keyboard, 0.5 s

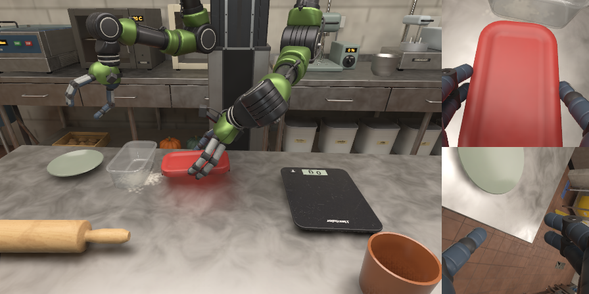R -399 253 733, -52 74 -42, -58 -67 -46, 65, tips 0 -42 146, 12 40 146, -12 40 146. L -62 338 576, -65 76 -5, -7 0 100, 92, tips 0 55 146, 12 -54 147, -12 -54 147. Camera 387, 0 46 89, 100 0 0

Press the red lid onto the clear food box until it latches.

L> a22 r49 w3 k1 q20 x15
